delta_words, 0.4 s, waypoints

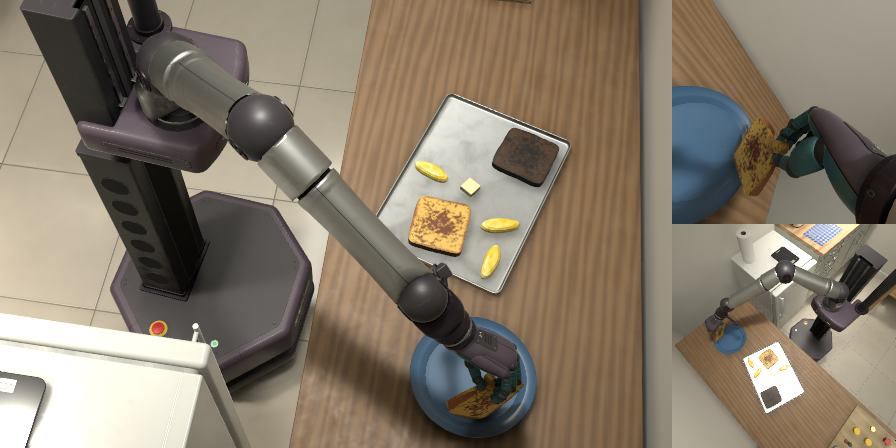R 233 1387 458, 4 93 -38, 99 -8 -9, 12, tips 14 32 124, 21 60 126, 4 58 125, -12 52 122, -27 54 109. Base. Camera 2355, -2 88 48, 100 2 0

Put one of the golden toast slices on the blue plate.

R left 7 down 71 away 79 tipnear 15 tipright 2 close 3t501502500i500498499m500500500r500500500l500500500 B500500500
